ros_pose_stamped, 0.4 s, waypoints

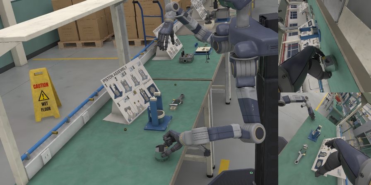R 394 -300 353, 0 0 -100, 50 87 0, 96, tips 15 -12 123, 21 106 124, 4 106 125, -13 107 122, -28 104 102. L 487 356 41, 82 -3 -57, 4 100 0, 40, tips 15 -9 124, 15 -84 125, 6 -44 68, -10 -40 61, -21 -39 55. Base. Camera 466 1600 874, 7 -92 -39, -99 -2 -13
right_pose: {position: {x: 0.3938, y: -0.2996, z: 0.3530}, orientation: {x: 0.258, y: 0.966, z: 0.000, w: 0.002}}
right_gripper: {position: 0.0960}
right_thumb: {thumb_x: 0.0150, thumb_y: -0.0121, thumb_z: 0.1230}
right_index: {index_x: 0.0211, index_y: 0.1057, index_z: 0.1242}
right_middle: {middle_x: 0.0040, middle_y: 0.1063, middle_z: 0.1253}
right_ring: {ring_x: -0.0125, ring_y: 0.1067, ring_z: 0.1216}
right_little: {little_x: -0.0281, little_y: 0.1044, little_z: 0.1022}
left_pose: {position: {x: 0.4868, y: 0.3558, z: 0.0412}, orientation: {x: 0.018, y: 0.887, z: -0.009, w: 0.461}}
left_gripper: {position: 0.0401}
left_thumb: {thumb_x: 0.0152, thumb_y: -0.0086, thumb_z: 0.1244}
left_index: {index_x: 0.0149, index_y: -0.0836, index_z: 0.1255}
left_middle: {middle_x: 0.0062, middle_y: -0.0440, middle_z: 0.0684}
left_ring: {ring_x: -0.0097, ring_y: -0.0397, ring_z: 0.0609}
left_little: {little_x: -0.0207, little_y: -0.0394, little_z: 0.0548}
base: {forward: 0.0000, left: 0.0000, turn_left: 0.000}

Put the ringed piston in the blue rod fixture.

right_pose: {position: {x: 0.3938, y: -0.2998, z: 0.3530}, orientation: {x: 0.258, y: 0.966, z: 0.000, w: 0.002}}
right_thumb: {thumb_x: 0.0149, thumb_y: -0.0120, thumb_z: 0.1231}
right_index: {index_x: 0.0211, index_y: 0.1056, index_z: 0.1243}
left_pose: {position: {x: 0.4869, y: 0.3550, z: 0.0466}, orientation: {x: 0.018, y: 0.887, z: -0.008, w: 0.461}}
left_gripper: {position: 0.0251}
left_thumb: {thumb_x: 0.0164, thumb_y: -0.0313, thumb_z: 0.1215}
left_index: {index_x: 0.0166, index_y: -0.0607, index_z: 0.1226}
left_middle: {middle_x: 0.0062, middle_y: -0.0440, middle_z: 0.0639}
left_ring: {ring_x: -0.0098, ring_y: -0.0402, ring_z: 0.0583}
left_little: {little_x: -0.0211, little_y: -0.0405, little_z: 0.0517}
